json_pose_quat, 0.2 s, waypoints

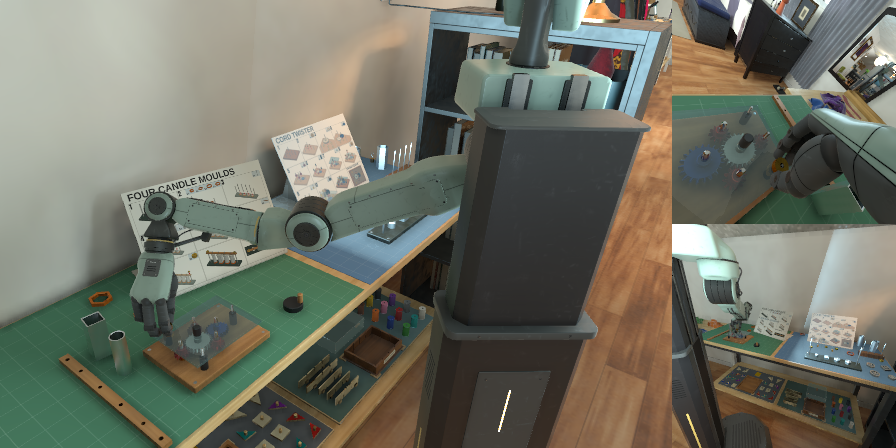R 94 686 77, 0 0 -100, -99 10 0, 20, tips 20 36 150, 32 74 151, 8 75 151, -13 49 79. Base. Camera -801 357 821, 88 -5 -47, -4 -100 3
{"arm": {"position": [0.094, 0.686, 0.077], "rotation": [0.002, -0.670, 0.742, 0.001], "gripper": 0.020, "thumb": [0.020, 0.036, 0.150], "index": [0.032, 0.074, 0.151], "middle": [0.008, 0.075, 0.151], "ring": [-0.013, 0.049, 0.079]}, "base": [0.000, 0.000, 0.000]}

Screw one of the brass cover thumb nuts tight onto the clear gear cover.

{"arm": {"rotation": [0.001, -0.659, 0.753, 0.001], "gripper": 0.002, "thumb": [0.022, 0.059, 0.141], "index": [0.029, 0.062, 0.146], "middle": [0.007, 0.066, 0.146], "ring": [-0.013, 0.049, 0.076]}}
